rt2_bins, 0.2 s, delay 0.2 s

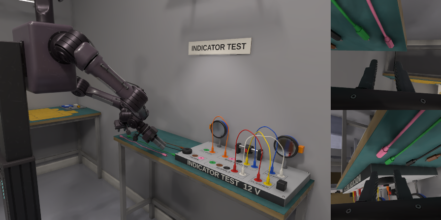R 545 -218 859, 46 -62 -63, 83 55 6, 27. L 544 198 858, 30 71 -64, -94 34 -6, 29. Base. Camera -282 -1101 1316, 67 71 -21, 73 -69 1

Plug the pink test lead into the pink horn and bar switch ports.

0 128 128 128 128 128 128 193 128 128 128 128 128 128 187 128 128 128
